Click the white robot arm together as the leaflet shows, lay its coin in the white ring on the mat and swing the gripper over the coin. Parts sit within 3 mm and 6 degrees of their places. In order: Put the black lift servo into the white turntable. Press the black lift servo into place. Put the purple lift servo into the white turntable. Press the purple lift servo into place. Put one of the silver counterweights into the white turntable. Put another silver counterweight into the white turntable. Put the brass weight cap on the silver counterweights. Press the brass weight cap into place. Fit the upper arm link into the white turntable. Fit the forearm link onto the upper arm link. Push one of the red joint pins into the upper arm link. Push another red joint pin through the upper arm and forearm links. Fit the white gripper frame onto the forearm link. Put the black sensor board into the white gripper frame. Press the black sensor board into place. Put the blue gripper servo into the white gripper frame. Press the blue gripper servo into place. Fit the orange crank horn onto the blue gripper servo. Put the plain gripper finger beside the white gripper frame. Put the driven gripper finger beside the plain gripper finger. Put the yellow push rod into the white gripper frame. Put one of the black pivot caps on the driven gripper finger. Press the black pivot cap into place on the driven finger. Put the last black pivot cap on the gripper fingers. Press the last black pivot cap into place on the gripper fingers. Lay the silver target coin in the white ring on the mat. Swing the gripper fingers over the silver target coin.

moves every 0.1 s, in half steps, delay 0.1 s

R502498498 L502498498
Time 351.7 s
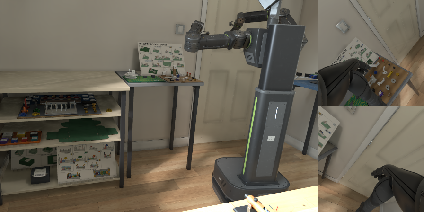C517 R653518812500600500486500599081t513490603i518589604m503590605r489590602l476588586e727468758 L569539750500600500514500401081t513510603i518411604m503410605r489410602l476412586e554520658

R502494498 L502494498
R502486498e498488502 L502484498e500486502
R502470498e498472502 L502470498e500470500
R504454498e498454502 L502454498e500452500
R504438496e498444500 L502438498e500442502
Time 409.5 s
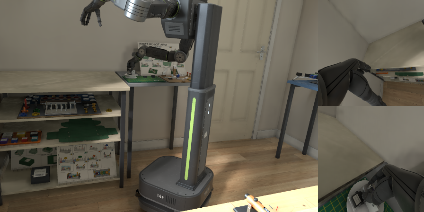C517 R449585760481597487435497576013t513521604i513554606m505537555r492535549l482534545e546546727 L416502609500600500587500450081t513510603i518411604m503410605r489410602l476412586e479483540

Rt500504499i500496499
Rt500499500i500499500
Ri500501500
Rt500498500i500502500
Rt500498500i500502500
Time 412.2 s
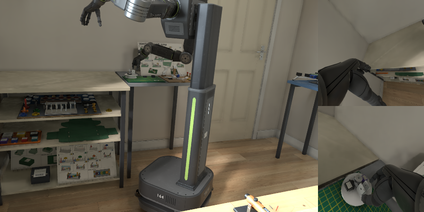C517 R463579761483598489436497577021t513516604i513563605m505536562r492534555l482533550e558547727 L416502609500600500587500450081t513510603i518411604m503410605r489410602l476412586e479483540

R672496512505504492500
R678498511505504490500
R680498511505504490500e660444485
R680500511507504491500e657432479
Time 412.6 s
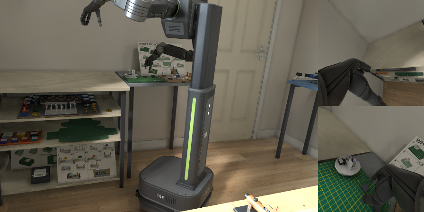C517 R488579763486599492437497578021t513516604i513563605m505536562r492534555l482533550e581545726 L416502609500600500587500450081t513510603i518411604m503410605r489410602l476412586e479483540

R678498511507506491500e651420472
R678500511507506491500e644410462
R678498511505506490500e633400454
R680500511505504490500
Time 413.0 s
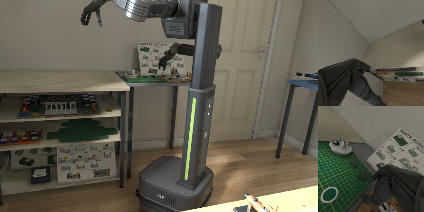C517 R516579764490599496439497580021t513516604i513563605m505536562r492534555l482533550e605533721 L416502609500600500587500450081t513510603i518411604m503410605r489410602l476412586e479483540

R678502511505504490500
R674506513505504490500e589394434
R664512512505504490500e562420420
R650520512505504492500e538446413
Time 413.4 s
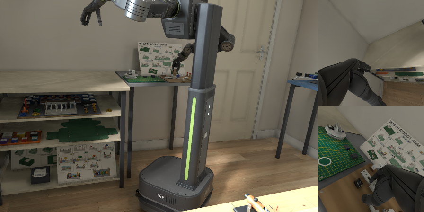C517 R543579766494600498441498581021t513516604i513563605m505536562r492534555l482533550e623516713 L416502609500600500587500450081t513510603i518411604m503410605r489410602l476412586e479483540

R628530510505504492500e518472419
R606540508505504494500e504492432
R576548505e493512449
R552552503502502496500e486524462
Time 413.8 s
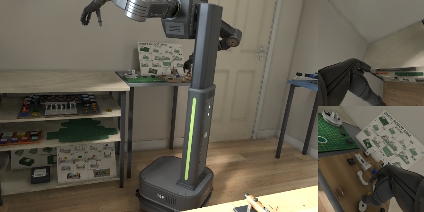C517 R564583767498600500442498582021t513516604i513563605m505536562r492534555l482533550e628510701 L416502608500600500587500450081t513510603i518411604m503410605r489410602l476412586e479482540

R530546503e482528476
R514536501e485522487
Re491516493
hold
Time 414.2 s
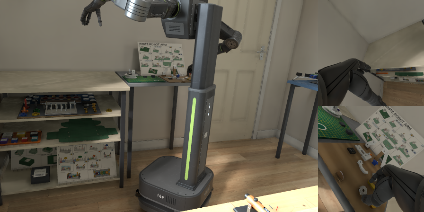C517 R571590767499600501443498582021t513516604i513563605m505536562r492534555l482533550e626513696 L416502609500600500587500450081t513510603i518411604m503410605r489410602l476412586e479482540

R500504500
hold
hold
hold
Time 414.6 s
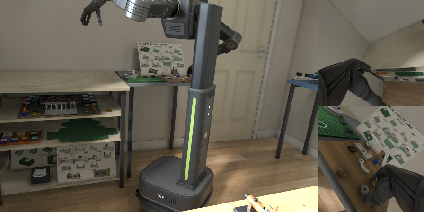C517 R571591767499600501443498582021t513516604i513563605m505536562r492534555l482533550e625514696 L416502609500600500587500450081t513510603i518411604m503410605r489410602l476412586e479483540

hold
hold
hold
R500502502
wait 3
R498510500500502500500
R498520500
R498526500
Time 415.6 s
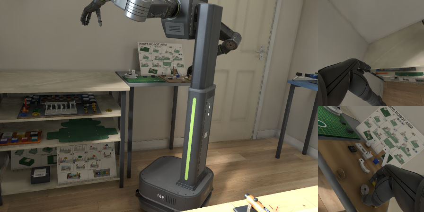C517 R571592767499600501443498582021t513516604i513563605m505536562r492534555l482533550e625515696 L416502609500600500587500450081t513510603i518411604m503410605r489410602l476412586e479483540

R498524502
R500518502
hold
hold
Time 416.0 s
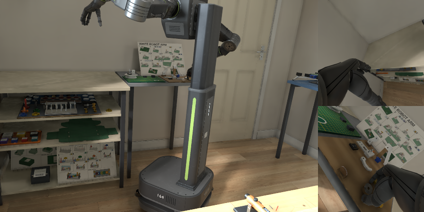C517 R570596767499600501444498583021t513516604i513563605m505536562r492534555l482533550e623517696 L416502609500600500587500450081t513510603i518411604m503410605r489410602l476412586e479483540

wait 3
Rt500505500i500496500
hold
hold
Rt500505500i500496500
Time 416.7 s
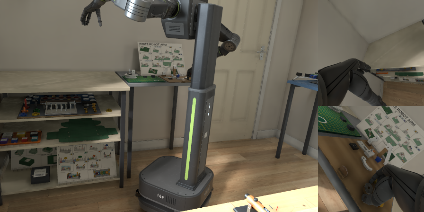C517 R570596767499600501444499583018t513518605i513561605m505536562r492534555l482533550e623517696 L416502608500600500587500450081t513510603i518411604m503410605r489410602l476412586e479483540

hold
Rt500505500i500497500
Rt500505500i500496500
Rt500501499i499500500
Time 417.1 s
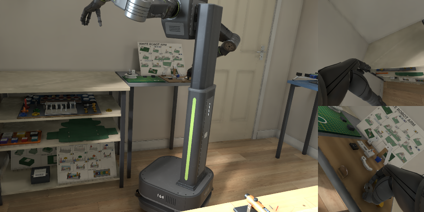C517 R570596767499600501444499583013t513521605i513558605m505536562r492534555l482533550e623517696 L416502608500600500587500450081t513510603i518411604m503410605r489410602l476412586e479483540

Rt500506498i500495499r500500499l500500499
R500502502t501511497i502490498m500500498r500500498l500500498
Rt501514496i502487496m500500497r500500497
Rl501500498
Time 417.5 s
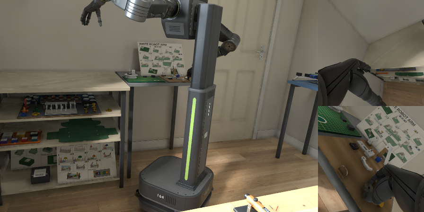C517 R570596767499600501444499583011t513523604i513556605m505536561r492534554l482533549e623517696 L416502608500600500587500450081t513510603i518411604m503410605r489410602l476412586e479483540

Rt501514496m500500497r500500498l501500498
Rt501513497r500500498
Rm500500497r500500498l500500498
Ri502488497r500500498l500500498
hold
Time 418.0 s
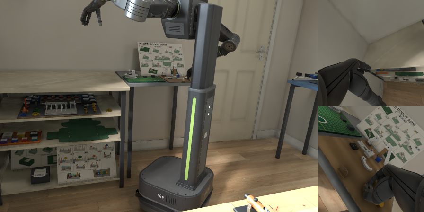C517 R570596767499600501444498583010t513523604i513556605m505536557r492534551l483533546e623517696 L416502608500600500587500450081t513510603i518411604m503410605r489410602l476412586e479483540

Rm500500497r500500498l500501498
hold
R500492502
R500478502500498500500m500501499r500501499l500501499
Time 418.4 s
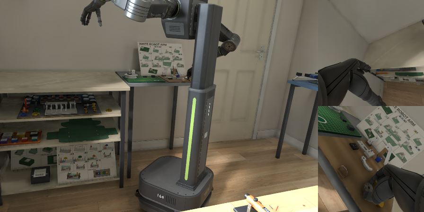C517 R570596767499600501444498583010t513523604i513556605m505536554r492533549l482534544e623517696 L416502608500600500587500450081t513510603i518411604m503410605r489410602l476412586e479483540

R496456502500496500500
R490434499500490500500e520466502
R468418499500484500500e510480497
R440408496500476500500m500501499r499501499e495508491
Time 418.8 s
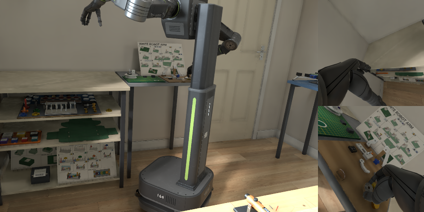C517 R570591768499600502442498582011t513523604i513556605m505537553r492534548l482535543e625514696 L416502609500600500587500450081t513510603i518411604m503410605r489410602l476412586e479483540

R402414493500470500500e468548495
R366428491500462500500e452574522
R342448489500456500500e442580559
R326468487500452500500
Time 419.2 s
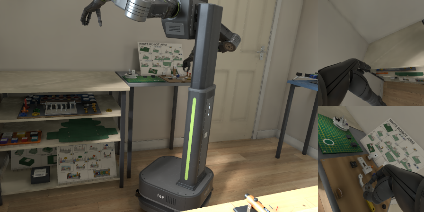C517 R557577767499600502431499573011t513523604i513556605m505538552r491535547l482535543e622519696 L416502608500600500587500450081t513510603i518411604m503410605r489410602l476412586e479483540

R320482489500450500500
R318492489498448500500e422554641
R316496488498446500500e408548646
R318498489500446500500e392540642
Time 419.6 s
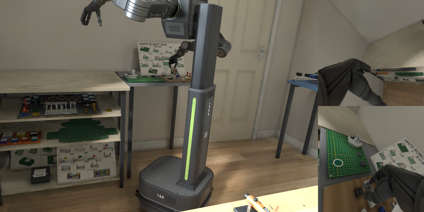C517 R530574765499600501415499552011t513523604i513556605m505538552r491535547l482535543e612530711 L416502609500600500587500450081t513510603i518411604m503410605r489410602l476412586e479483540

R318498489500446502500e373536629
R318498487500446502500e359532613
R318498487500448502500e344526596
R318500487500450502500e334520577
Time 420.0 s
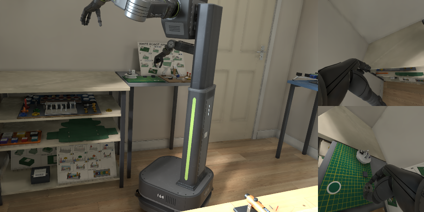C517 R501574763500600501403499525011t513523604i513556605m505538552r491535547l482535543e593537732 L416502609500600500587500450081t513510603i518411604m503410605r489410602l476412586e479483540

R326500487500454502500e332510558
R336500488500458502500e337502541
R352500490500464502500
R368502489500470502500
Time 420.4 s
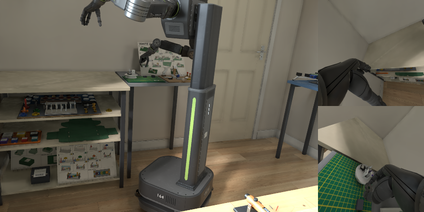C517 R474574761500600500400500500011t513523604i513556605m505538552r491535547l482535543e568539743 L416502609500600500587500450081t513510603i518411604m503410605r489410602l476412586e479482540

R388506491500476502500
R410510491500482502500
R434514494500488502500
R460518496
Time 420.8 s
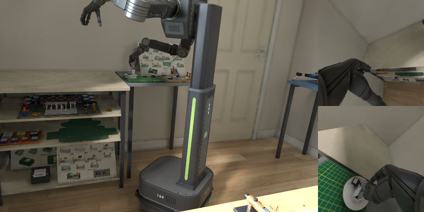C517 R455575760500600500401500485011t513523604i513556605m505538552r491535547l482535543e548537745 L416502609500600500587500450081t513510603i518411604m503410605r489410602l476412586e479483540

R480516498500496502500
hold
R498506500
Rt502512497i501487496r500501499
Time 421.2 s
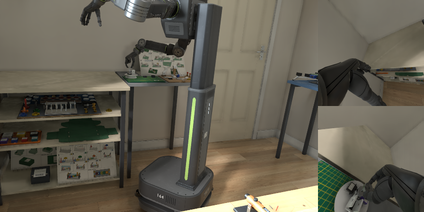C517 R449577760499600500402499482011t513523604i513556605m505538552r491535547l482535543e543537745 L416502609500600500587500450081t513510603i518411604m503410605r489410602l476412586e479483540

hold
hold
hold
hold
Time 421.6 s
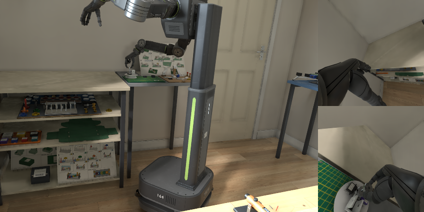C517 R449578759499600500402499482011t513523604i512556605m505538552r491536547l482535543e543537745 L416502609500600500587500450081t513510603i518411604m503410605r489410602l476412586e479483540

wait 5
R504498500
hold
hold
R504498500
hold
hold
hold
R504498498504500502500
R504500496508498505500
hold
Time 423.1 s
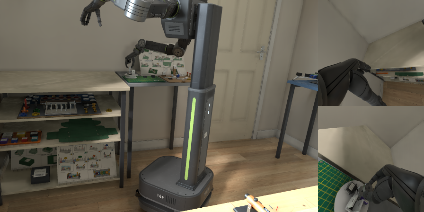C517 R449577759499600500402499482011t513523604i512556605m505538552r491536547l482535543e543537745 L416502609500600500587500450081t513510603i518411604m503410605r489410602l476412586e479483540

hold
hold
R502500500
R502502500t500513496
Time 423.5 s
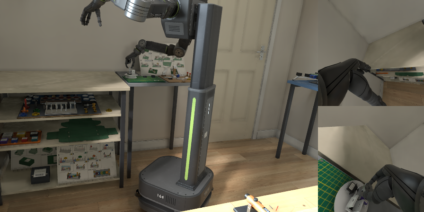C517 R449578759497600503402498481011t513523604i512556605m505538552r491536547l482535543e544537744 L416502609500600500587500450081t513510603i518411604m503410605r489410602l476412586e479483540

R502504500
R502504500
R502506500
R502506500
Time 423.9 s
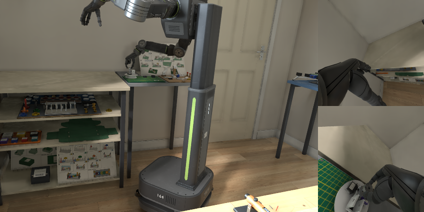C517 R449578759497600503402498481011t512523604i512556605m505538552r491536547l482535543e544537744 L416502609500600500587500450081t513510603i518411604m503410605r489410602l476412586e479483540

R504510500
R504510500
R504512500
R502512500
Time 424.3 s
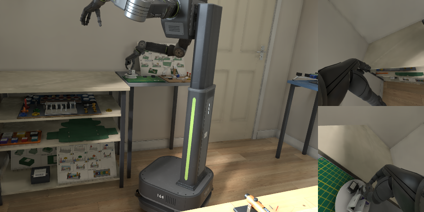C517 R449580759497600503402498481011t512523604i512556605m505538552r491536547l482535543e544538744 L416502609500600500587500450081t513510603i518411604m503410605r489410602l476412586e479483540

R502512500
R502512500
R504510500
hold
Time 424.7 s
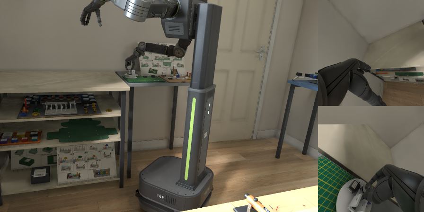C517 R449582759497600503402498481011t512523604i512556605m505538552r491536547l482535543e544538743 L416502609500600500587500450081t513510603i518411604m503410605r489410602l476412586e479483540

hold
hold
R502500500
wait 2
Rt502509498i502490498
Rt501503499i501497499
